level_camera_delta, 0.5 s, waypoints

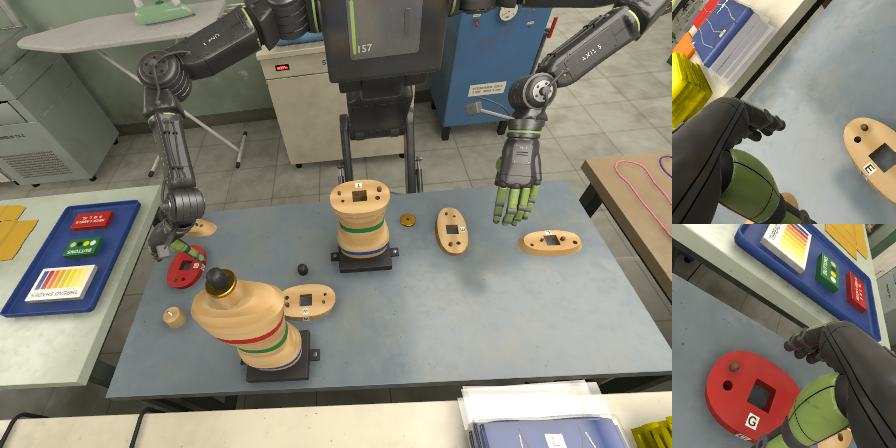R -481 682 463, -2 100 2, -99 -2 11, 96, tips 15 -11 123, 21 105 124, 4 106 126, -12 107 122, -28 104 102. L 296 593 501, 1 100 0, 25 0 97, 96, tips 15 10 124, 21 -101 126, 3 -104 125, -13 -105 122, -28 -103 103. Base. Camera 738, -9 78 61, 99 11 0

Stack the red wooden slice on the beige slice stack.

R501540498500500500500t500499500i500500500m500500500r500500500l500500500 L500500500500500500499t500500500i500498499m500500500r500500500l500500500 B500499500
